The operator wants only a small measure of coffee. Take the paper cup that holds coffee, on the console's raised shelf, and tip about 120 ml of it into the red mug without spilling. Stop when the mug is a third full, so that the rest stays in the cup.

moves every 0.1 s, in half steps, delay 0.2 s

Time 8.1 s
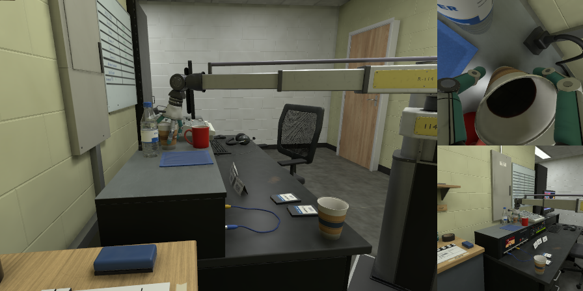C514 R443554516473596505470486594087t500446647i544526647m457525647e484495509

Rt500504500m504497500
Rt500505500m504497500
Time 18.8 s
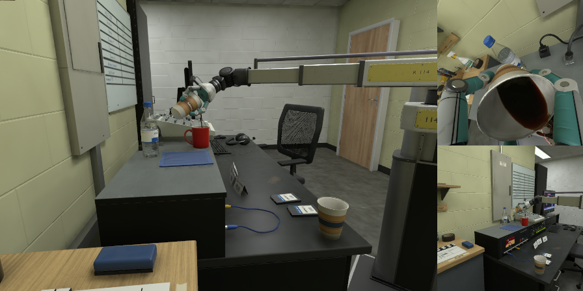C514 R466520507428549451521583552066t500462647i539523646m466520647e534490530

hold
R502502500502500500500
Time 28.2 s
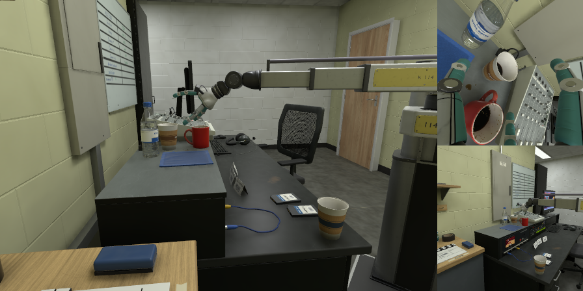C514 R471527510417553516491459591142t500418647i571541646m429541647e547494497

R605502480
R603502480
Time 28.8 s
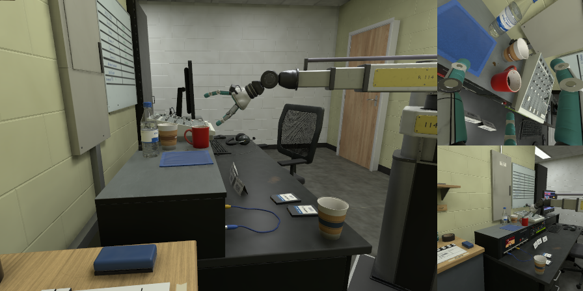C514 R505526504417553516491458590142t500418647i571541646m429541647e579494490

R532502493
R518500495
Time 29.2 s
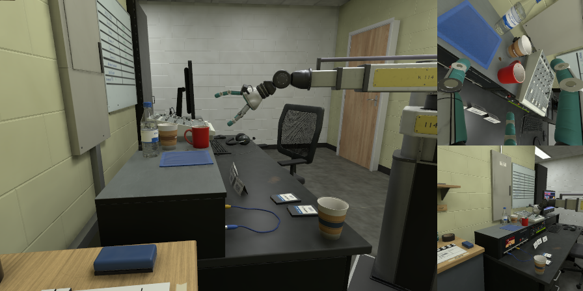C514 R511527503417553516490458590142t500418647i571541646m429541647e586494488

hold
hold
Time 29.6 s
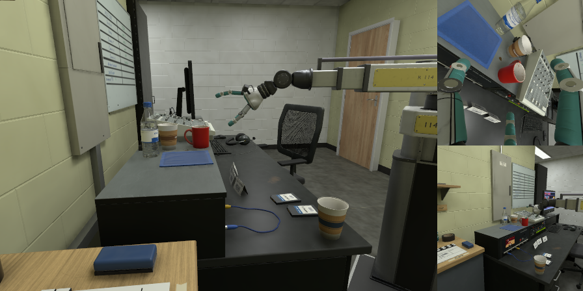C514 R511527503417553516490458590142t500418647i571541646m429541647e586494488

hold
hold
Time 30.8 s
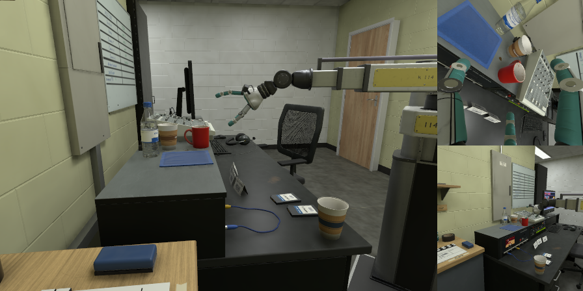C514 R511527503417553516490458590142t500418647i571541646m429541647e586494488

done
